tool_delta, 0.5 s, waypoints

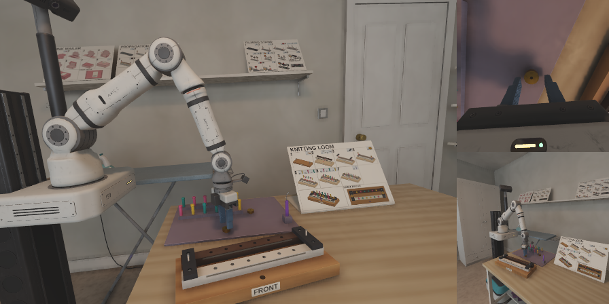R -31 360 695, 1 100 0, 49 -1 -87, 42. Base. Camera 406, -1 15 99, 100 6 0

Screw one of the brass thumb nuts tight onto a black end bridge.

R500498520500500500500 B500500500
